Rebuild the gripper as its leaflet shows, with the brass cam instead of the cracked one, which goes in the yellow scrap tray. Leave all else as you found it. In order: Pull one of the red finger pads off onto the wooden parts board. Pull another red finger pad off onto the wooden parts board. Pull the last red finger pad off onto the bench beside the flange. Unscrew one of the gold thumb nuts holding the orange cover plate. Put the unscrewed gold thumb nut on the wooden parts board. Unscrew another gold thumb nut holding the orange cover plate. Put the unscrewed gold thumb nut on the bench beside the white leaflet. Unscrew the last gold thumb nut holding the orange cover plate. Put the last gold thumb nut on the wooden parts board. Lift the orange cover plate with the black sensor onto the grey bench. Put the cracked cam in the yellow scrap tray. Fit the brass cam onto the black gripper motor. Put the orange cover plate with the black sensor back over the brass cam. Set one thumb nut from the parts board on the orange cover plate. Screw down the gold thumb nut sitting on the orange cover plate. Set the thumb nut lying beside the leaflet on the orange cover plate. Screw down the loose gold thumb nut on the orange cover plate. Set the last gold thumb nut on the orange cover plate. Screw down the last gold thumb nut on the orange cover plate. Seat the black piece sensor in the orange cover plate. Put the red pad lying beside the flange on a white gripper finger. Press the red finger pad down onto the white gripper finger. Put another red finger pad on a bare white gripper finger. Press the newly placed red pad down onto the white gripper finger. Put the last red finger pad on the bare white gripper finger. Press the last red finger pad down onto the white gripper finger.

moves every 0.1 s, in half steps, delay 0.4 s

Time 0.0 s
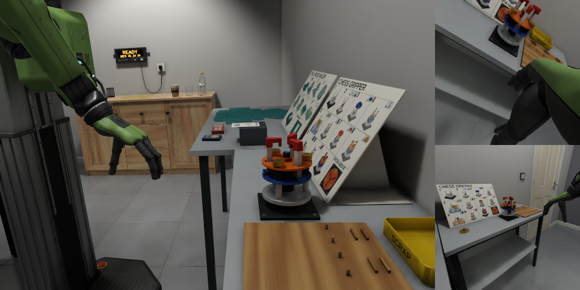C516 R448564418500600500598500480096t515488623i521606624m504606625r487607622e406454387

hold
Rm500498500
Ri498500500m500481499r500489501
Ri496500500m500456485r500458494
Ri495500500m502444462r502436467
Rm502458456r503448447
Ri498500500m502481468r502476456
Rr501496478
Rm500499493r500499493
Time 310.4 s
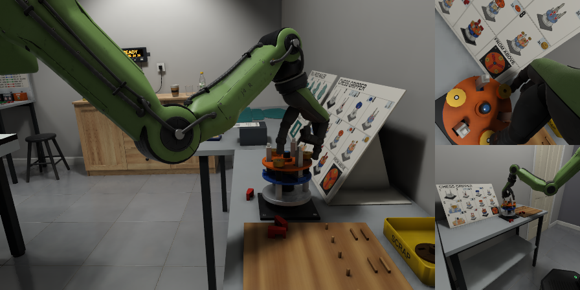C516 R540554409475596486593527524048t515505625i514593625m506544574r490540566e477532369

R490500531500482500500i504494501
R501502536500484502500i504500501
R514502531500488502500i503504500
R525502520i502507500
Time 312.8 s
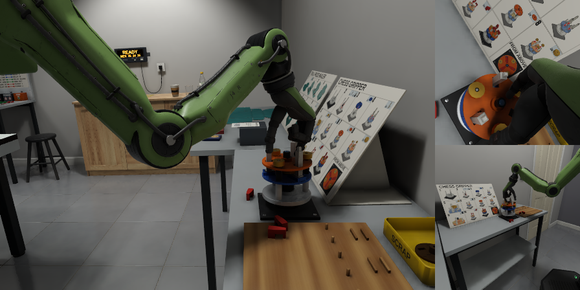C516 R536553413478596483589527536042t515505625i516579625m506544574r490540566e474533372

R508500475500514500500
R498498476500514498500i498497500
R486498479500510500500i499495500
R479500484
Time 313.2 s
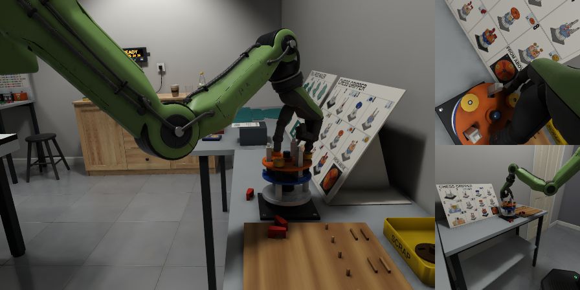C516 R541554415476596484590528533047t515505625i518591626m506544574r490540566e477530373

R475502492500498500500i500494501
R474500502500492500500
R475498512500488500500i501493501
R480500523500484500500i502493501
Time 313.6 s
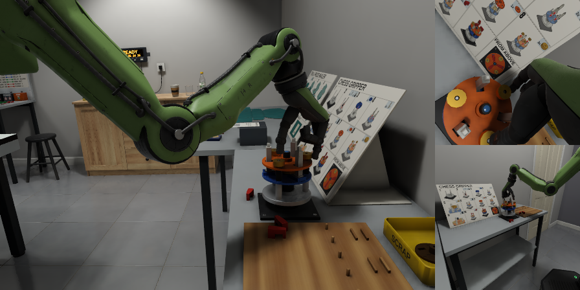C516 R541554410475596486593527524048t515505625i515593625m506544574r490540566e477531369

R490500529500484500500i504495500
R502502532500486502500i503500500
R516502529500490502500i503504500
R524502522500494500500i502507500
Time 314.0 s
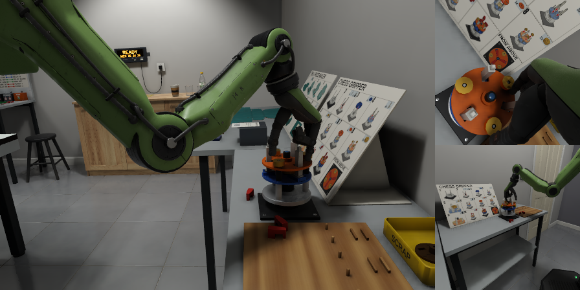C516 R536554408476596485592527527046t515505625i512589625m506544574r490540566e474533368

R527502510500500500500i501510500
R528500500500506500500i499512500
R527500490500510500500i499512499
R521500482500514498500i497510499
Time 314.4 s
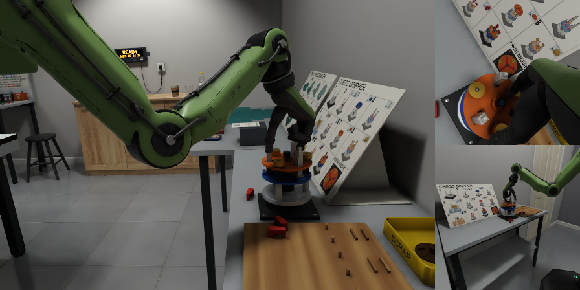C516 R536554414477596483589528536041t515505625i517579626m506544574r490540566e475532373

R513502483i496505499
R505500492500504500500i497499500
R500498500i499495501
hold
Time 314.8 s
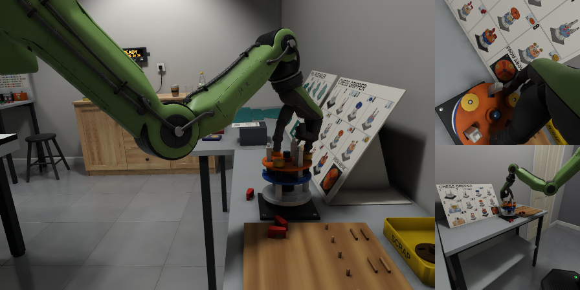C516 R541554415477596484590528533046t515505625i518589626m506544574r490540566e477530373

hold
R497500490500504500500i500496500
R491500483500508500500
R483500481500508500500i500496500
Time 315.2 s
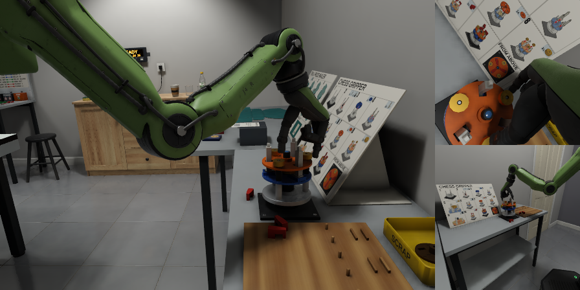C516 R542554413476596485592528529047t515505625i514591625m506544574r490540566e478530372

R477500486i501496500
R473500492500498500500i501494500
R472500502500494500500i502493500
R473500514500488502500
